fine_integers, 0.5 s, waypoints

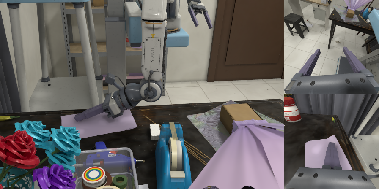R -43 -512 19, -89 13 -43, 14 99 0, 0. L 543 90 149, 12 -81 -58, -93 -30 22, 80. Camera 51 -1257 486, 12 88 -47, 99 -13 1
-4261,-51232,1920,-1444,-20138,-911,0,54289,9006,14928,19363,-12551,7910,8000

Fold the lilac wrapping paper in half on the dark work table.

-3391,-51104,4641,-1424,-20166,-895,0,54279,9002,14934,19361,-12553,7910,8000
